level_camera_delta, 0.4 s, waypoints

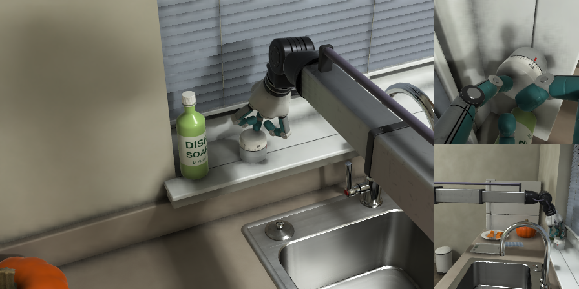R 56 738 1143, -26 89 38, -20 33 -92, 9, tips 0 0 146, 17 9 108, -16 10 108. Camera 815, -3 56 82, 100 5 0

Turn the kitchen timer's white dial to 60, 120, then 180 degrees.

R500495499505500504501t500500501i500500500m500500500
